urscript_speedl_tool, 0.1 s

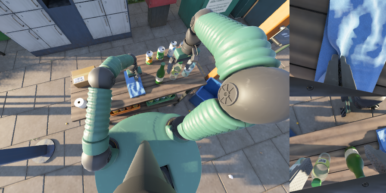R 199 482 363, 0 100 0, -96 0 -28, 110. L -74 753 451, 7 100 2, -96 7 -28, 2. Base. Camera 1600, 0 93 36, 100 0 0

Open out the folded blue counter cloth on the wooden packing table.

speedl(in_tool([0.000, 0.000, 0.000, 0.00, 0.00, 0.00]), a=5) # right
rq_move(0) # right
speedl(in_tool([-0.002, 0.032, -0.096, 0.21, -0.02, 0.00]), a=5) # left
rq_move(255) # left
set_base([0.000, 0.000, 0.00])
